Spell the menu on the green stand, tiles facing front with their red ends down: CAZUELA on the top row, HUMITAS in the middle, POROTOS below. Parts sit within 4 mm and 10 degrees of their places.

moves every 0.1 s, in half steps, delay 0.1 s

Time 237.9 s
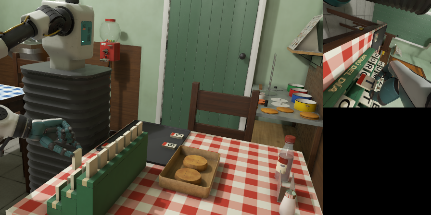C517 R442597432588539472527507596019t516522625i515567626m507545563r490543556l478542551e350540477

R525492481496504512500
R523500490502502517500
R524508496506500522500
R521512496507500523500
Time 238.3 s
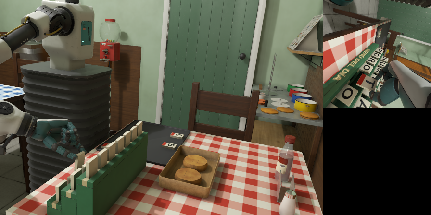C517 R446597428583547470528510595020t515522624i515568626m507545563r490543556l478542551e355544477

R520512498507500523500
R513508500507500518500t501509499
Rr500500501
hold
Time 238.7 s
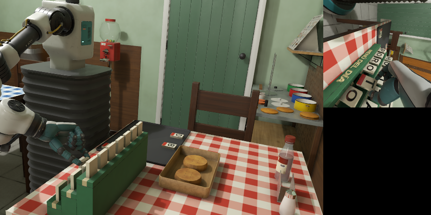C517 R449600428577557473527509596020t515521625i515568626m507545563r490543556l478542551e362548477

hold
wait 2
R500494503
hold
R499494504
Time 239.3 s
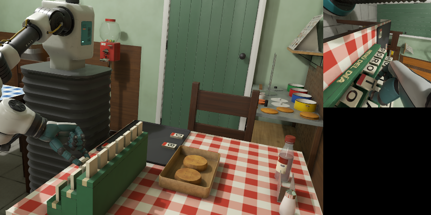C517 R449600428577558473527509596020t515521625i515568626m507545563r490542557l478542551e362548477

hold
hold
hold
R503504502502502504500
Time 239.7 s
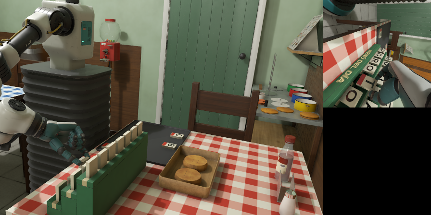C517 R449600428577557473527509596020t515521625i515568626m507545563r490542557l478542551e362548476

R506512502502502507500
R514514505502502507500
R515508507502502501500
R506504505505502491500
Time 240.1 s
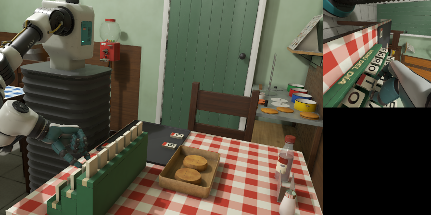C517 R451603428575560473528509596020t515521625i515568626m507545563r490542557l478542551e365551477

R490502503506502479500
R475504506501500470500
R467504510493500469500
R470504509493500477500t502512498i502490498
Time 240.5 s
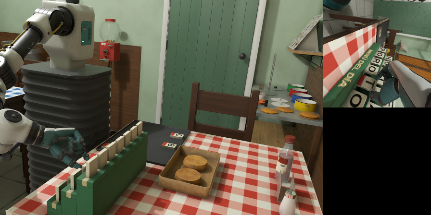C517 R447604429584548473529503596020t515521625i515567626m507545563r490542557l478542551e362553480

R481502505495502486500t502510498i501491498
R495508504
R503514502498500499500
R506512502
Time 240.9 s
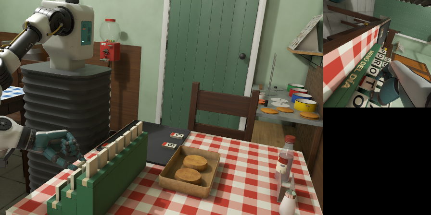C517 R445606429586542471530503595020t516521625i515568626m507545563r490542557l478542551e361555481

hold
hold
hold
R499494504t500507499i501493499
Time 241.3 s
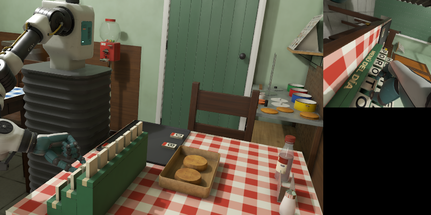C517 R446607429586542472530504595020t516521625i515568626m507545563r490542557l478542551e362556482

R496492505t500502500i500498500
R492490507t500499500i500501500
R485484506t500497500i500503500
R474474510t500495500i500505500
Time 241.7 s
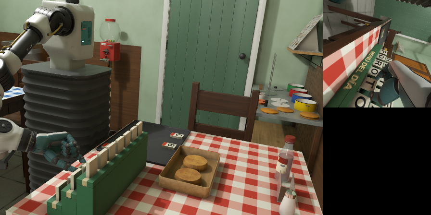C517 R445606429586542472530503595022t516520625i514569626m507545563r490542557l478542551e360554481

R462466516500500497500t500485499i501518499m500499505r500500503l500498504
R450468522499496492500t500477499i501526499m500498507r500499504l500499503
R442472523498490483500t499482499i500521499m500498508l501498506
R434478527497486475500t499490500m500500506r500497504l500500503
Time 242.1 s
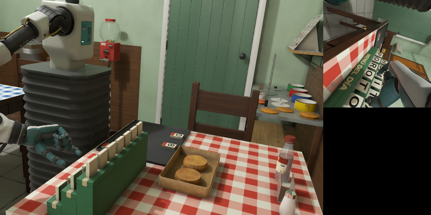C517 R436600432589538474527503596053t516500624i515594625m507543570r490542560l478540555e350544479

R428480530497486468500i500502500m500501504r500498504l500500503
R429482533496486466500l500500502
R434482532495486468500m500500502r500500502
R445484531495488474500r500500502
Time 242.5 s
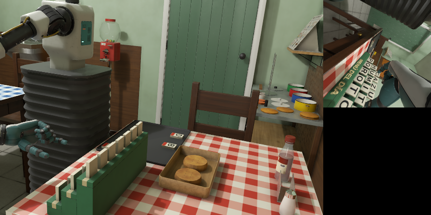C517 R423597437597517482518500598057t515497624i515596625m507543574r490540564l478540558e344542481

R456486527496492479500l501500501
R477488517497496488500r500501501
R491492508499498494500
R502494504l500499501
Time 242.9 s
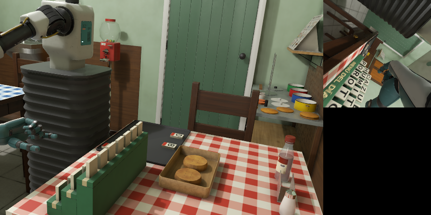C517 R417595441599507485515500599057t515497624i515596625m507543574r490540566l479540559e342543483

hold
hold
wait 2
R504496505
hold
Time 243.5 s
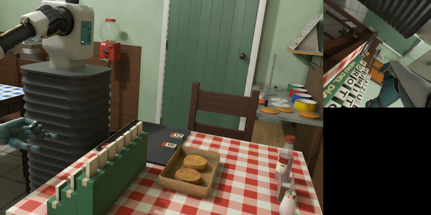C517 R417595441599507485515500599057t515497624i515596625m507543574r490540566l479539560e343544483

hold
hold
hold
hold
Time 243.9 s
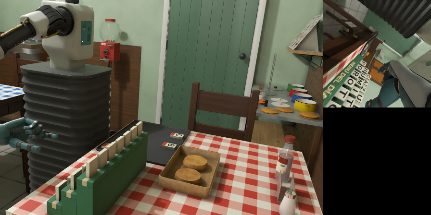C517 R417595441599507485515500599057t515497624i515596625m507543574r490540566l479539560e343544483

hold
hold
hold
hold
